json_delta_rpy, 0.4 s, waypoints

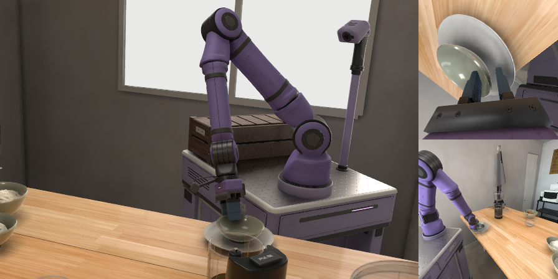R 355 -443 957, 46 -6 -89, -88 11 -47, 30. Camera 1406 -1115 1513, -85 47 -25, 47 88 6

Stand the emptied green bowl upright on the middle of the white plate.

{"arm": {"position": {"x": -22.8, "y": 2.6, "z": 51.9}, "rotation": {"roll": 0.1, "pitch": 0.1, "yaw": 0.0}, "grip": 0.80}}
